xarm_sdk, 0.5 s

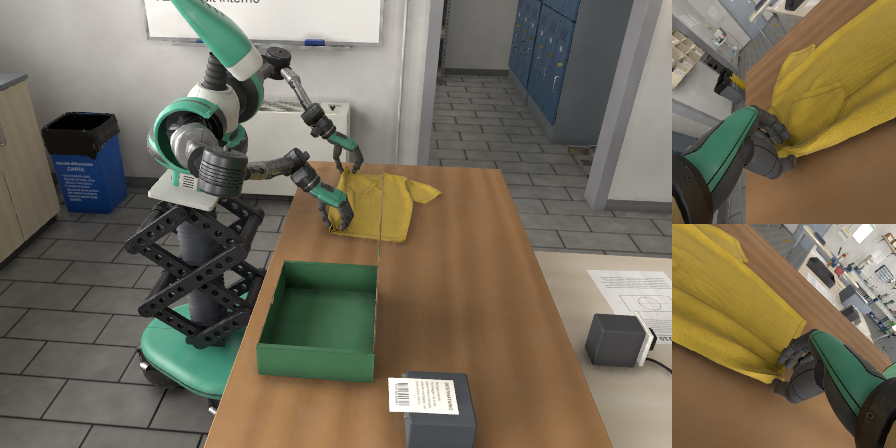R 435 -154 830, 7 1 -100, 100 0 7, 25, tips 15 27 124, 21 67 125, 4 67 125, -13 67 122, -27 69 109. L 442 220 830, 9 0 -100, -100 0 -9, 26, tips 15 -27 124, 21 -67 125, 4 -68 125, -13 -68 122, -28 -70 110. Base. Camera 558 -1509 1597, -8 87 -49, 100 9 1
right.set_servo_cartesian([435.0, -153.8, 830.4, 175.9, -0.5, 89.8])
right.set_gripper_position(221)
right.move_thumb(15.1, 26.9, 124.2)
right.move_index(21.1, 66.6, 125.3)
right.move_middle(4.0, 67.0, 125.3)
right.move_ring(-12.5, 67.2, 121.7)
right.move_little(-27.3, 69.3, 109.5)
left.set_servo_cartesian([442.1, 220.1, 829.8, -175.1, 0.1, -89.8])
left.set_gripper_position(230)
left.move_thumb(14.9, -26.5, 124.4)
left.move_index(20.8, -67.3, 125.3)
left.move_middle(4.0, -67.6, 125.4)
left.move_ring(-12.7, -67.9, 121.6)
left.move_little(-27.7, -69.8, 109.5)
base.move(0.0, 0.0, 0.0)

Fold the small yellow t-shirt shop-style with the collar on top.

right.set_servo_cartesian([445.3, -154.2, 878.1, 178.1, -0.2, 89.8])
right.set_gripper_position(373)
right.move_thumb(15.0, 18.6, 124.2)
right.move_index(21.2, 74.8, 125.3)
right.move_middle(4.0, 73.9, 125.3)
right.move_ring(-12.6, 74.4, 121.7)
right.move_little(-27.5, 77.5, 109.5)
left.set_servo_cartesian([451.4, 220.8, 877.9, -177.4, 0.1, -89.8])
left.set_gripper_position(383)
left.move_thumb(14.8, -19.2, 124.3)
left.move_index(20.8, -74.9, 125.3)
left.move_middle(4.0, -75.1, 125.5)
left.move_ring(-12.7, -75.5, 121.6)
left.move_little(-27.8, -77.9, 109.6)
base.move(0.1, 0.0, 0.0)
